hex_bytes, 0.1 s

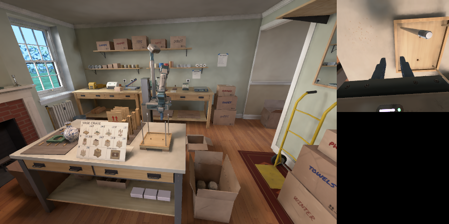R -72 516 1167, -1 100 0, -11 0 -99, 34. Base. Camera 725, -1 36 93, 100 2 0

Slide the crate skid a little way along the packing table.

7D781B9028117F680CB1C800800800
